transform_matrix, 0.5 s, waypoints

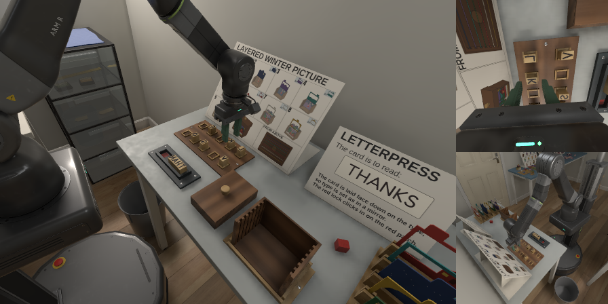R 594 -42 837, 0 0 -100, -99 -13 0, 41. Base. Camera 225 -503 1286, 46 59 -66, 82 -57 6
matrix: 0.127 -0.992 0.001 0.594 -0.992 -0.127 -0.002 -0.042 0.002 -0.001 -1.000 0.837; gripper: 0.041
base: 0.000 0.000 0.000

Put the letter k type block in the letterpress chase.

matrix: 0.127 -0.992 0.003 0.594 -0.992 -0.127 -0.002 -0.042 0.003 -0.002 -1.000 0.815
